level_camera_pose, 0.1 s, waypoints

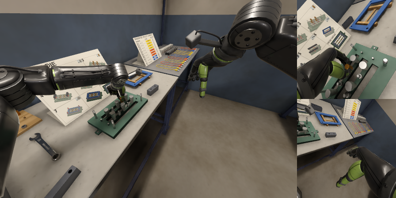R 183 211 348, 0 100 0, 0 0 100, 96, tips 15 -12 123, 21 106 124, 4 106 125, -13 107 122, -28 104 102. L -158 376 484, 3 100 1, 57 -1 -82, 12, tips 16 -31 125, 24 -57 126, 6 -59 125, -10 -42 56, -22 -42 51. Base. Camera 441, 0 62 78, 100 0 0
R546553337500600500500500600096t500500500i500500500m500500500r500500500l500500500 L460594371503600501557499418012t500500500i500500500m500500500r500500500l500500500 B500500500

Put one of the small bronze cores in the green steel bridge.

L460594371503600501557499418013t500501500i500499500m500498500
